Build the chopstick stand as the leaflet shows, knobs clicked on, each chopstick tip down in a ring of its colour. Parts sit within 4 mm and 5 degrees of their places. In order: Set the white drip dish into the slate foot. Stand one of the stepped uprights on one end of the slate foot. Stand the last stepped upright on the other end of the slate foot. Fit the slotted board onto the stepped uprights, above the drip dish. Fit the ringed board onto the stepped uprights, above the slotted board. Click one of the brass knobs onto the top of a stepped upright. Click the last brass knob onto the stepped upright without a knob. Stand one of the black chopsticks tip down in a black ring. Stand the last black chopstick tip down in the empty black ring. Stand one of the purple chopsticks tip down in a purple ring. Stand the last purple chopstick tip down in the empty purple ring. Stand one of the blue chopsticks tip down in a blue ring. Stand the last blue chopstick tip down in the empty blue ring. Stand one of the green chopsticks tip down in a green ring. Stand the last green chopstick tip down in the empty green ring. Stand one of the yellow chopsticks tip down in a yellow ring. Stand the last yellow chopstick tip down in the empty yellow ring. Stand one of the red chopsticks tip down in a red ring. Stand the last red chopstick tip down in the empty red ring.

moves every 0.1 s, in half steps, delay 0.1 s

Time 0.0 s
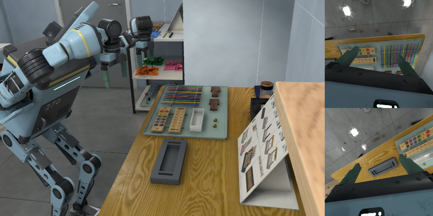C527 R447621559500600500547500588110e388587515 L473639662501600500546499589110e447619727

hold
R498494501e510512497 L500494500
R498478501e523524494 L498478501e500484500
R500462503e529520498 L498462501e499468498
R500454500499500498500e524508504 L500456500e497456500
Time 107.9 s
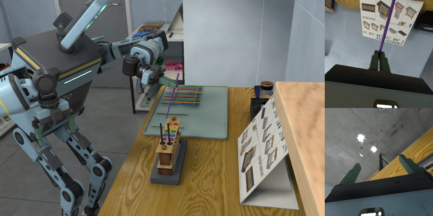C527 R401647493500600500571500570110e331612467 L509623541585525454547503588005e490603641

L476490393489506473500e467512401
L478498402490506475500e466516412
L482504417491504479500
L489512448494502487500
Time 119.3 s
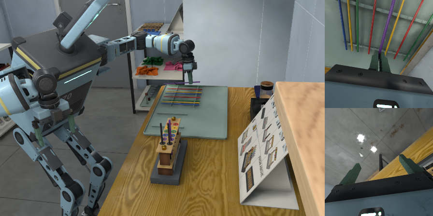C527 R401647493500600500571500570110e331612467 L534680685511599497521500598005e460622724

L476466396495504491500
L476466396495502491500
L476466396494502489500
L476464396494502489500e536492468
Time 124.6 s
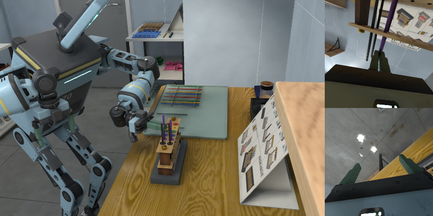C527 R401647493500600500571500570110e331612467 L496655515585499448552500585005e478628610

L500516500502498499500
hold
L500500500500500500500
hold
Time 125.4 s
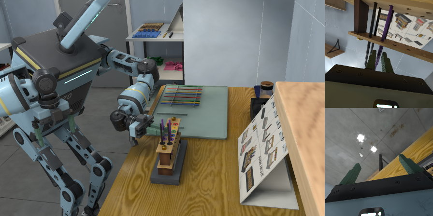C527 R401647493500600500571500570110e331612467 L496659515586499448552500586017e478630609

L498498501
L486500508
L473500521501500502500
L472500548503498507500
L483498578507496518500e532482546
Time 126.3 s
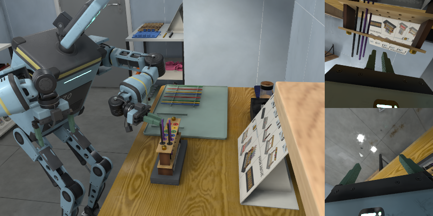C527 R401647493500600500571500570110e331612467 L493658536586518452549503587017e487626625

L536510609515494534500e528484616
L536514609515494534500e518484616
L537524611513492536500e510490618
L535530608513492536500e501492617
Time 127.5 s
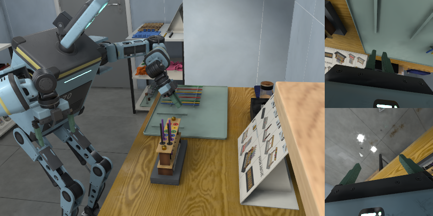C527 R401647493500600500571500570110e331611467 L514675602553582477532506595017e485621694

L530538602512494531500
L530538602511494532500
L528538603512494534500
L528534603513494533497
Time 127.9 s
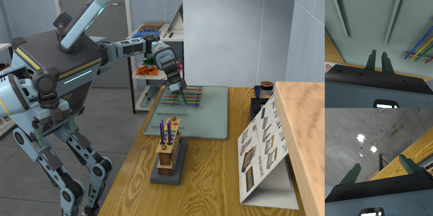C527 R401647493500600500571500570110e331612467 L522686628529595488525504597017e478622706

L527530598512494531500
L524526588511494527500
L520516566509496521500e500496500
L514510543507498515500
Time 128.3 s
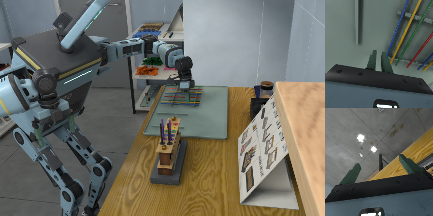C527 R401647493500600500571500570110e331612467 L528693649507600498520501598014e475624709

L506504521
L501504507
hold
hold
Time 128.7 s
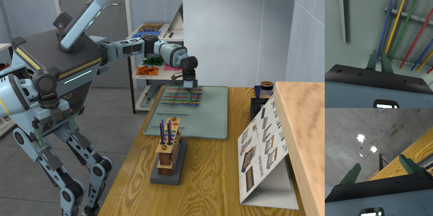C527 R401647493500600500571500570110e331612467 L529694655500600501519499598014e476623709

hold
hold
L500510500
L500522500
L500528500
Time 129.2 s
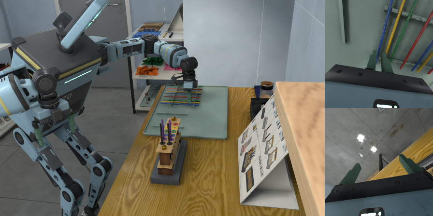C527 R401647493500600500571500570110e331612467 L529695655501600501519499598014e476623709

L502528499
L500522500
L500512500
L500506500
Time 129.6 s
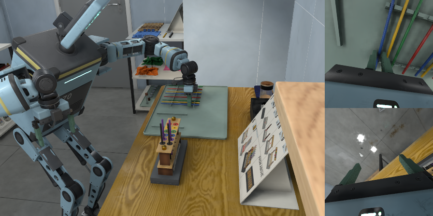C527 R401647493500600500571500570110e331612467 L529701655500600501519499598014e477625708

hold
L500500500
hold
L500498500500500500485
hold
L500500500
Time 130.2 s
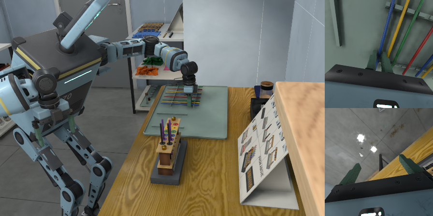C527 R401647493500600500571500570110e331612467 L529701655500600501519499598014e477625708

hold
L500498500
L500484500
L500462497
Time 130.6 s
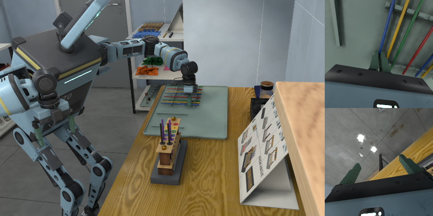C527 R401647493500600500571500570110e331612467 L529701655500600501519499598005e477625708

L497436490498500497500
L494416477497502493500
L491408456496502488500
L490410439493504482500e503472498
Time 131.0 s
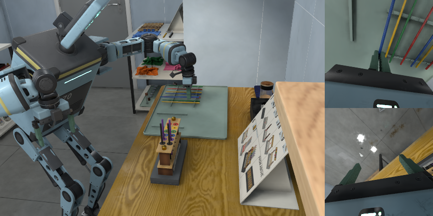C527 R401647493500600500571500570110e331612467 L529686651505600499520500598005e475622710

L488418425491506476500
L487426413490506472500
L483438406489506470500
L484444400488506469500
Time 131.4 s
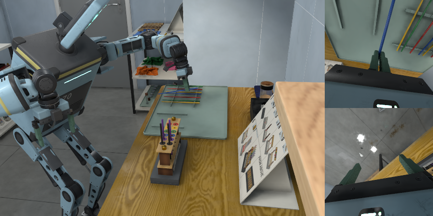C527 R401647493500600500571500570110e331612467 L526668634523597492524502597005e477617708

L484448397487506467500
L484450397487506467500
L483448396487506467500e527476448
L483450398487506467500
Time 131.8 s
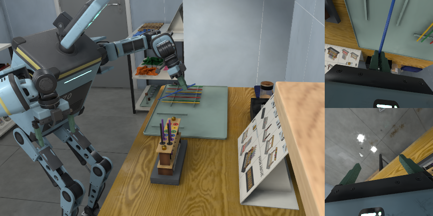C527 R401647493500600500571500570110e331612467 L522657612545587482529505596005e482615699

L483448396487506467500
L483448396487506467500
L482448397488506466500
L480448395488508466500e520478413
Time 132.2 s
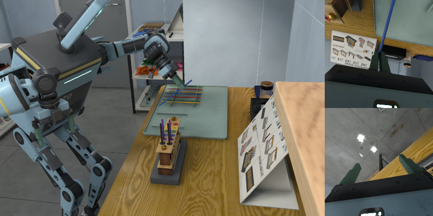C527 R401647493500600500571500570110e331612467 L519646589563572471535507594005e488610684

L480446395487508467500e513474408
L480444395487506467500e510478410
L480446398487506467500e505486407
L479448397487506464500e499486406
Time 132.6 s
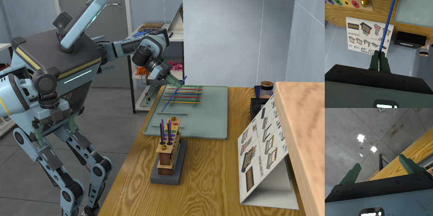C527 R401647493500600500571500570110e331612467 L515635569576554463540506591005e492606665

L480452395487506464500e492486404
L478452392487506464500e488492405
L477460391485508466500e481496403
L475474392485508466500e477506403
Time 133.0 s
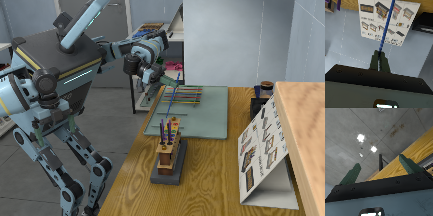C527 R401647493500600500571500570110e331612467 L509623543585526454547503588005e490603644

L479488399487506467500e473512409
L480502414490506472500
L486510444493504482500
L493518472497502490500
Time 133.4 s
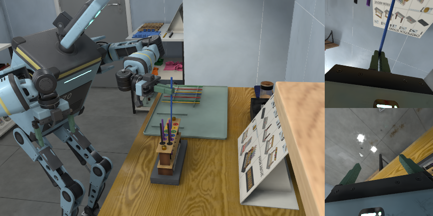C527 R401647493500600500571500570110e331611467 L504621523586503449551500586005e485605624

L501512492
hold
hold
L500502500
hold
